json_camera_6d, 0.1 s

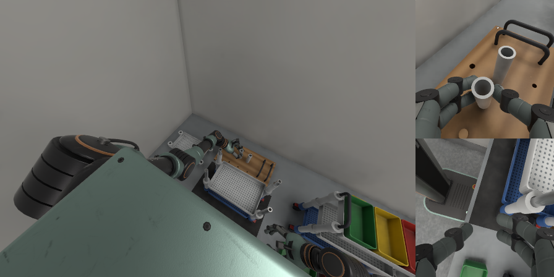R 240 391 535, -35 34 87, 25 -87 44, 30, tips 0 -24 145, 12 23 146, -12 23 147. L 216 92 900, 77 40 50, -5 82 -57, 15, tips 0 16 144, 12 -15 145, -12 -18 146. Base. Head 33 55. Camera 878, 0 -57 -82
{"right": {"position": [0.240, 0.391, 0.535], "rotation": [-0.902, -0.369, -0.223, 0.246, -0.865, 0.437], "gripper": 0.030, "thumb": [0.000, -0.024, 0.145], "index": [0.012, 0.023, 0.146], "middle": [-0.012, 0.023, 0.147]}, "left": {"position": [0.216, 0.092, 0.900], "rotation": [0.641, -0.410, -0.649, -0.053, 0.819, -0.571], "gripper": 0.015, "thumb": [0.000, 0.016, 0.144], "index": [0.012, -0.015, 0.145], "middle": [-0.012, -0.018, 0.146]}, "base": [0.000, 0.000, 0.000], "head": [0.577, 0.960]}

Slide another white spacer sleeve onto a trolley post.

{"right": {"position": [0.240, 0.391, 0.535], "rotation": [-0.903, -0.369, -0.222, 0.246, -0.865, 0.437], "gripper": 0.030, "thumb": [0.000, -0.024, 0.145], "index": [0.012, 0.024, 0.146], "middle": [-0.012, 0.023, 0.146]}, "left": {"position": [0.217, 0.091, 0.898], "rotation": [0.640, -0.411, -0.649, -0.053, 0.819, -0.571], "gripper": 0.000, "thumb": [0.000, -0.002, 0.136], "index": [0.012, -0.003, 0.141], "middle": [-0.012, -0.003, 0.140]}, "base": [0.000, 0.000, 0.000], "head": [0.576, 0.960]}
